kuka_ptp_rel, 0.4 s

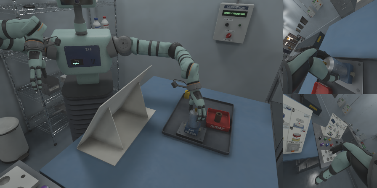R joints 111 66 -71 119 -133 104 -134, 473 -119 1133, 0 0 -100, 100 0 0, 81, tips 13 -10 103, 18 89 104, 3 89 105. L joints 44 85 -34 88 89 -67 50, 557 499 959, -1 0 -100, -97 -23 1, 43, tips 12 -11 104, 20 -67 105, 5 -67 105. Torso joints 230. Base. Camera 1164 127 1454, -85 17 -50, 19 98 2

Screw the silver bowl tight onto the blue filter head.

R: PTP_REL {A1 0.06, A2 -0.08, A3 -0.02, A4 0.00, A5 -0.03, A6 0.07, A7 0.04}
L: PTP_REL {A1 3.62, A2 -9.90, A3 8.55, A4 -23.63, A5 35.72, A6 -17.66, A7 -66.92}
L: GRIP(27.8)
SET_base({forward 0.1, left 0.1, turn_left -0.04})
